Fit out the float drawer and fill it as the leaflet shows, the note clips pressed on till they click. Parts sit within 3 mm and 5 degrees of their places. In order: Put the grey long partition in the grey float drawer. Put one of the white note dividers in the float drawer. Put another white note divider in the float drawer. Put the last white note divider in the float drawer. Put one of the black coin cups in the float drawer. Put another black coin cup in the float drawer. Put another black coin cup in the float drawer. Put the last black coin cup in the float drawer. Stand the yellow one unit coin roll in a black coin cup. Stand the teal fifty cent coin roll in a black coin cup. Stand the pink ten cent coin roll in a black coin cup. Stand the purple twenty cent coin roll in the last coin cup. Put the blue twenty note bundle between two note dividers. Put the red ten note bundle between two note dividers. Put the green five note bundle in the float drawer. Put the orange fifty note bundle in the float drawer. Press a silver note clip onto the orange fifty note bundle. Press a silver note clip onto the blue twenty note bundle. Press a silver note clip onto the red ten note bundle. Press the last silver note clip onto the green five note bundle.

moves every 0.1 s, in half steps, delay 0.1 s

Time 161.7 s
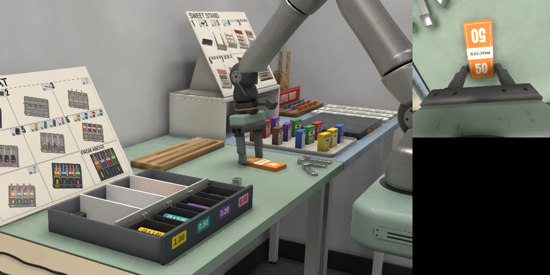C513 R534605627512599490437500422068e578483593

R500502500
R500500500500500500460
R500500500500500500460
R500500500500500500460
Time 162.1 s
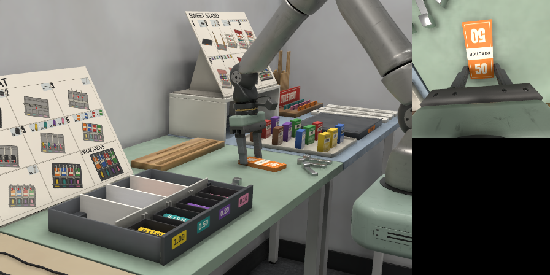C513 R534606627512599490437500422055e578483594

R500500500500500500490
R500500500500500500490
R500500500500500500490
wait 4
R500472500
R500442500
R500422500
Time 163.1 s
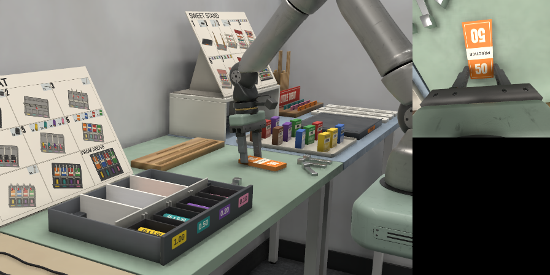C513 R534603627512599490437500422055e578482593

R500420500
R500436500
R500458500
R500480500
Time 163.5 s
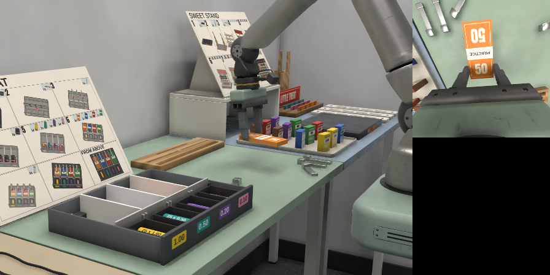C513 R534587627512599490437500422055e585476587

hold
hold
hold
R501498502 B500505500
B500517500
